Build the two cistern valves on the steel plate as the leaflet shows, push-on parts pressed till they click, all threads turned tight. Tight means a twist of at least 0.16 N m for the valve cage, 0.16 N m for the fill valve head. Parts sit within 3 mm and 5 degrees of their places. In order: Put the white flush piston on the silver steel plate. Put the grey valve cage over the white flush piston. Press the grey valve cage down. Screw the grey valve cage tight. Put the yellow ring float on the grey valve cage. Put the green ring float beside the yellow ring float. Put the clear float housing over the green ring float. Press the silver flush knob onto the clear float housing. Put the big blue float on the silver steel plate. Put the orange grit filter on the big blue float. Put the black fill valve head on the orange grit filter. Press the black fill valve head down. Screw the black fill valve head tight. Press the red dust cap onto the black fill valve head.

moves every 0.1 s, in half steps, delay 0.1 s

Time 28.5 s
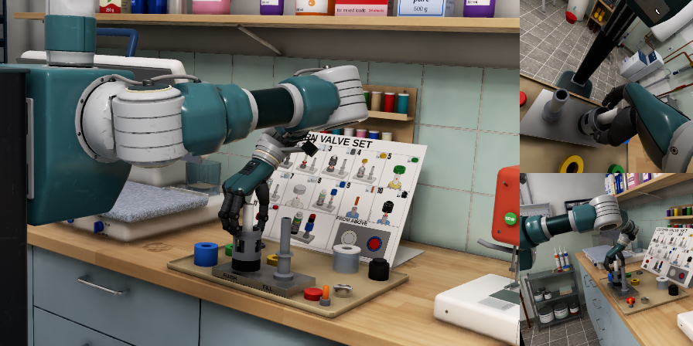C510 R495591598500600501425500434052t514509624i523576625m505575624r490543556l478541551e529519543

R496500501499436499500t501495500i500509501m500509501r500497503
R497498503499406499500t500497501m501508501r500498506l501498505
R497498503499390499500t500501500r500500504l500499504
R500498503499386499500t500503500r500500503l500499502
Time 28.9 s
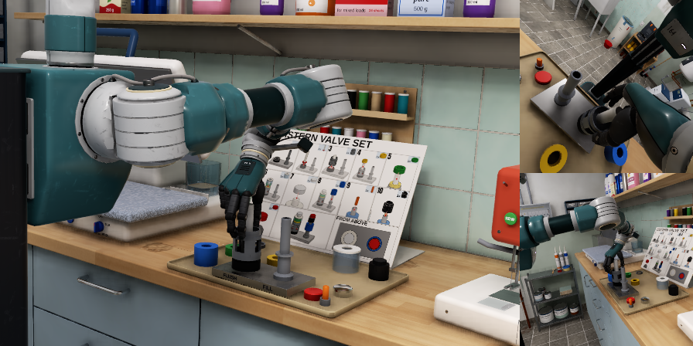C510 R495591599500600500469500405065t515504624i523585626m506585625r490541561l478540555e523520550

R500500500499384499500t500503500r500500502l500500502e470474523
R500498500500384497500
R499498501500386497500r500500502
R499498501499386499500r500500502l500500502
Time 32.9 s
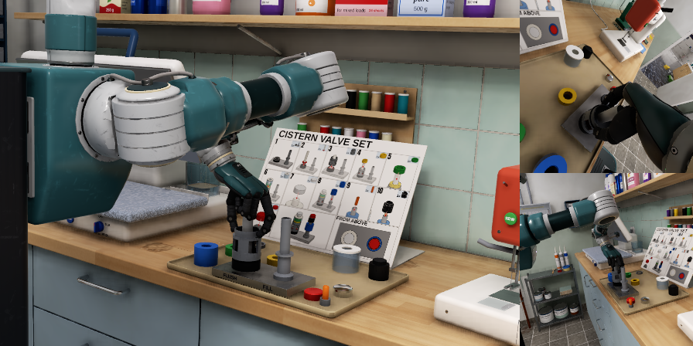C510 R496591600500600500587500451046t518515625i524574625m506576625r491540559l479540553e521514551

R494500494501610501500e488518514
R493500496501610501500t496516497i499491499r499501499l500501499
R493500496500610503500
R493500496500612503500
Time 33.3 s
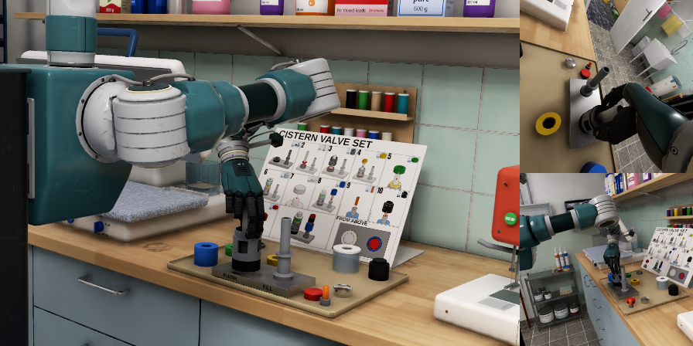C510 R496592599501600500523500403046t517514625i524574625m506575625r490541557l479541552e518517554

R492500497501612501500i499493499m500492498r500501499l500501499
R490500498503610500500
R492500500504598502500
R493500501503580503500
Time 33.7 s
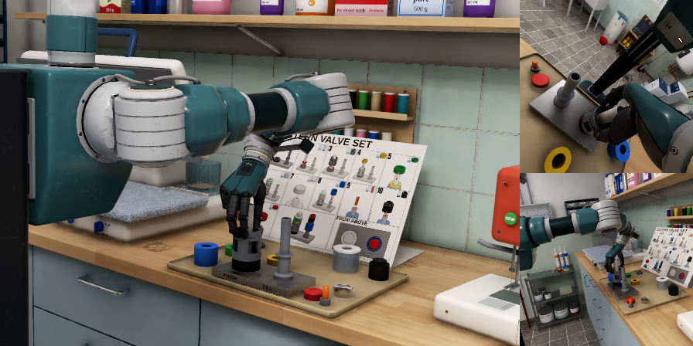C510 R495592599501600499446500416046t515512624i524572625m506574625r490542556l478542551e524522549

R493500501501548501500
hold
hold
hold
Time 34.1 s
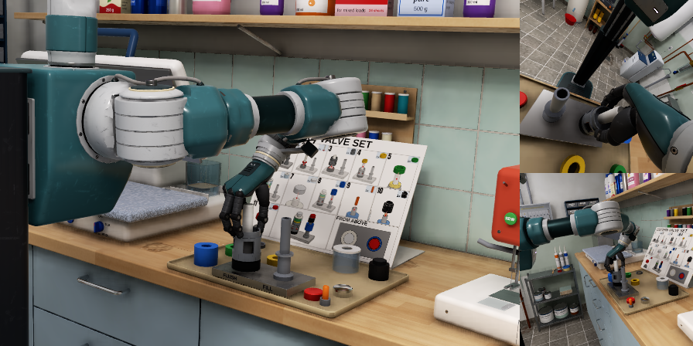C510 R495592599500600499424500435046t514512624i524571625m506574625r490542556l478542551e529523543

R496498501t500514499i499497499m500495499r500501500
Rt500505500i500499500m500498500
R496496501t500499500i500501500m500501500r500499500
R496496501503498500500t500499500i500501500m500501500r500499500
R496496501503484500500t499499500i500502500m500502500
R499498501503464500500t499499500i500503500m500503500e481490524
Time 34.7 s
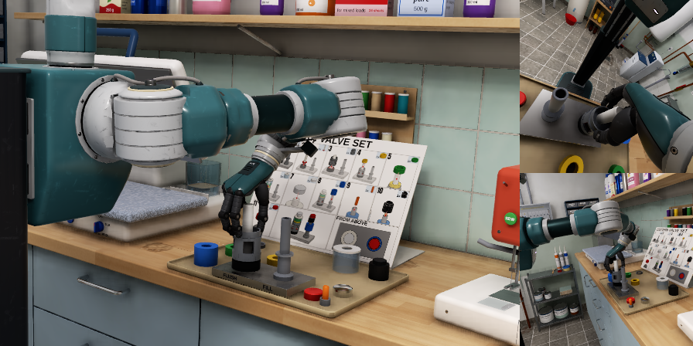C510 R494591599500600499425500434050t515509624i524573626m507575625r490542556l478542551e529523543

R500500500501432499500t499496500i500507500m500508500r500500501l500499501
R500500500500404497500t500494500i500512500m500509500r500498503
R497500500499388499500t501497500i499510500r500499506l501498505
R500500500499386499500t501501500i499505500r500499504l501499504
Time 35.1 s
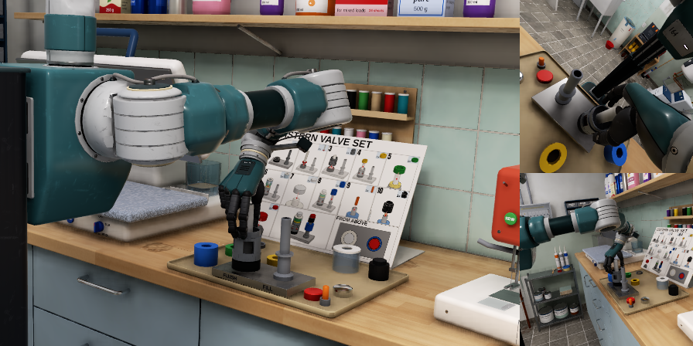C510 R495591599500600501472501404064t514505625i524583626m507584625r490540558l478541552e523521550

R500500500499386499500t501503500r500500503l501499506
R501498501500386497500r500500502
R500498500500384497500t500502500r500500502l500499503
R499500501500386497500r500500502e500462492
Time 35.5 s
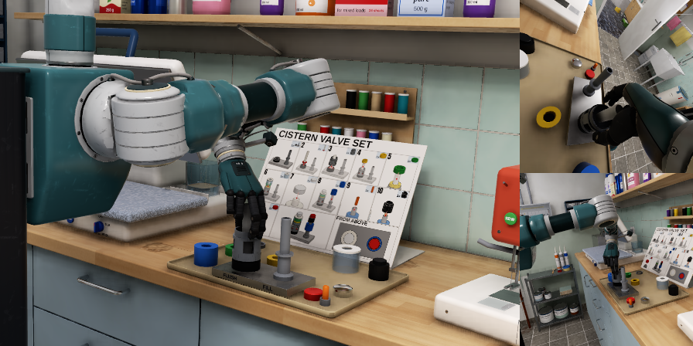C510 R495591599500600501553501415064t515507625i524586626m507585625r490540563l479539558e518517554

R499500501499386499500r500500502l500500501
R497498503499386499500r500500502
R497498503499386499500
R499500501499388499500
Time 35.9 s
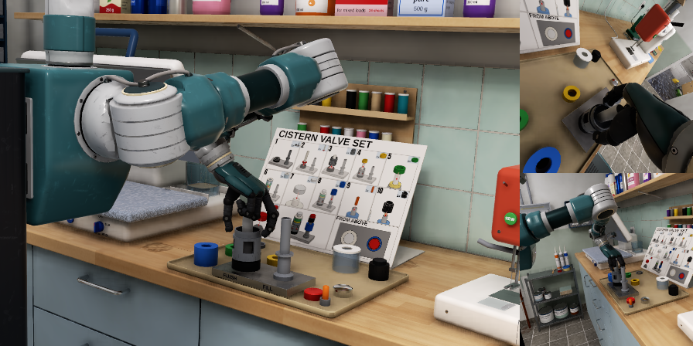C510 R495591600500600500600500495063t515508625i524586626m507585625r490540565l479539559e522508548

R497500500500388500500
R496500501500386500500e547476425
R496498501500386500500
R494500500500386500500
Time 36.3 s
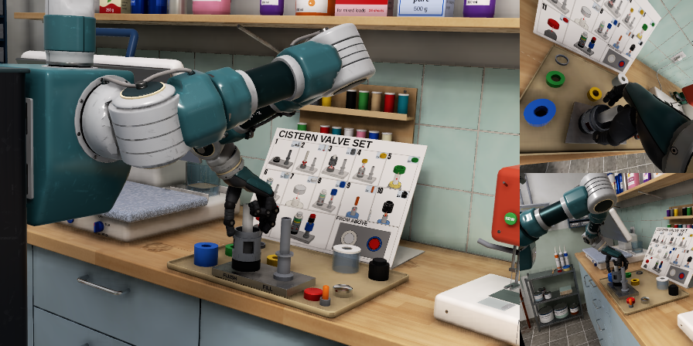C510 R495591600500600499570500572063t515508625i524586626m507585625r490540566l479539559e531503533

R496500498500388500500e539494416
R497500500500390500500
R497500500500402500500e515490449
R497500500501420501500
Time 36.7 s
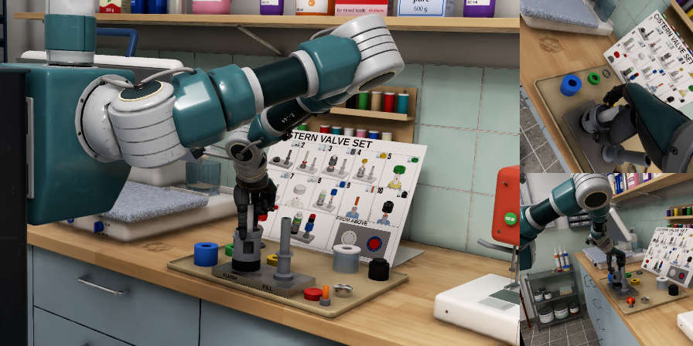C510 R494592600501600499505501600063t515508625i524586626m507585625r490540566l479539559e537501521

R497498503503452503500
R498496504
R499498501
hold
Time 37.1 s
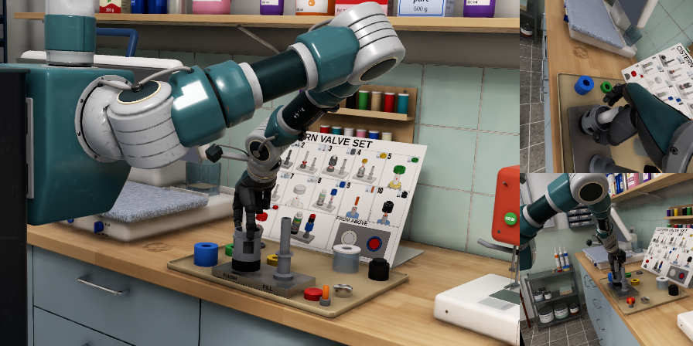C510 R494592600500600500476500597063t515508625i524586626m507585625r490540566l479539559e536497518

Rt500502500i500499500m500498500
R497500500500502500500t500504500i500496500m500495500e503510500
R497500500500506500500t500505500i500496500e510518493
R497500500500508500500t500504500i500496500m500495500e512522492
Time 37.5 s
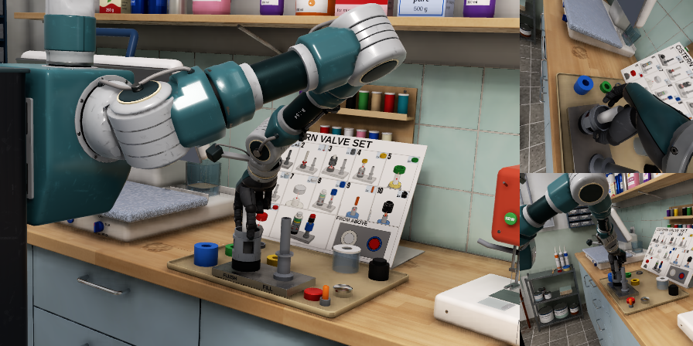C510 R494591600500600500478500598056t515511625i524582626m507581625r490540566l479539559e537499517

R497500500500508500500t500504500i500495500m500495500e510524493
R497498500500508500500t500499500i500495500m500495500e509524495
R497500500500510500500i500495500m500495500e510524493
R497500500499522499500i500495500m500495500e513532493
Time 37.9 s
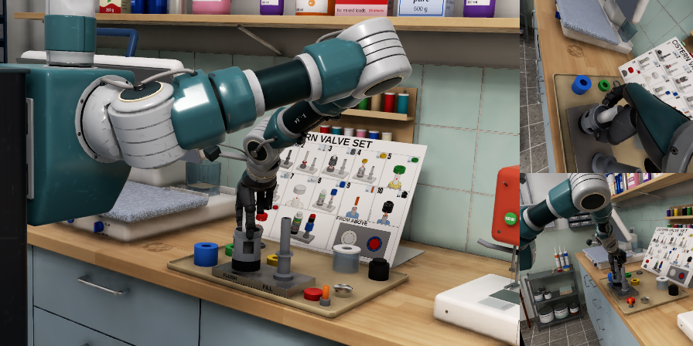C510 R495591600500600500483500599050t515511625i523577626m507577625r490540566l479539559e539502516

R496500498500538500500i500494500m499500500
R499500499500564500500i500494500m500501500
R500500497500590500500t500506500i500497499m500496499
R499500499500606500500t501512499i499495499m500492498r500500498l500500498e477518572
